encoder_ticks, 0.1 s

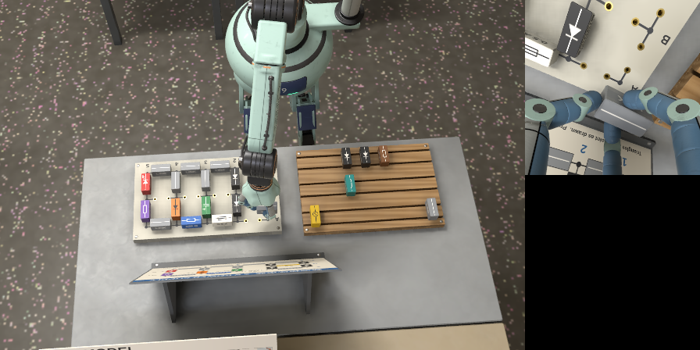R joints 11 33 98 3 43 -100, 492 -92 890, -1 1 -100, 6 100 1, 25, tips 0 -20 146, 18 10 145, -17 10 146. Torso joints 270. Base. Camera 1230 -128 2478, -46 2 -89, 7 100 -1
2168,2419,3160,2085,2532,915,25,0,-20,146,18,10,145,-17,10,146,270,0,0,2048

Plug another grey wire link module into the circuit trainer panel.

2205,2446,3143,2084,2521,839,10,0,-14,143,8,6,141,-8,5,142,270,0,0,2048
